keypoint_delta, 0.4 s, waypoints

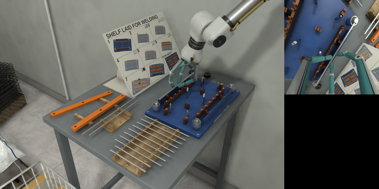R 139 575 949, -24 95 19, -74 -30 60, 20, tips 0 -3 197, 20 12 200, -20 12 200. Base. Camera 640, -2 55 84, 100 3 0

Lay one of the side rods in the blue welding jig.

R500511501488496510510505493t500504498i498497499m502496499 B500500500
